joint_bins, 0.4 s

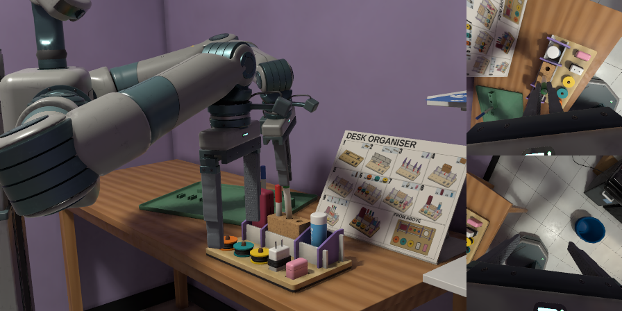R joints 88 93 -67 132 -76 105 -100, 349 -481 971, 0 0 -100, -63 -78 0, 128. L joints 105 3 -99 93 96 -92 55, 572 -52 932, 14 20 -97, -53 -81 -24, 15. Torso joints 611. Base. Camera 158 -1353 1269, 21 96 -20, 97 -22 -4

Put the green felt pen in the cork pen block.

128 128 128 128 128 128 128 255 124 135 132 128 131 132 122 15 128 128 128 128
